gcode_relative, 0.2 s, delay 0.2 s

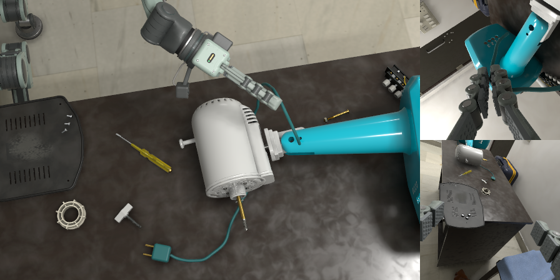R 429 -99 963, 40 86 -31, 91 -35 21, 116. L 577 806 872, 60 73 -33, -44 -4 -89, 5. Camera 1013 669 1976, -32 1 -95, 15 99 -4

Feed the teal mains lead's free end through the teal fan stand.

T1 G91 G1 X0.0 Y-0.1 Z0.0
T2 G91 G1 X0.7 Y-0.1 Z-0.9 A0.0 B0.3 C0.0 S0.0
